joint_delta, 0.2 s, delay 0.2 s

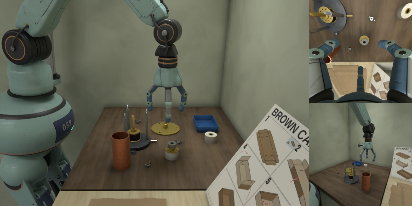R joints 7 30 103 1 42 14, 491 -64 968, 0 0 -100, 92 -38 0, 101, tips 0 -63 147, 49 28 146, -49 28 147. Torso joints 315. Camera 553 -808 1274, -13 93 -35, 99 14 0

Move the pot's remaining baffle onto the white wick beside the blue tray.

R482437578498487518467t500514500i483490491m516490492
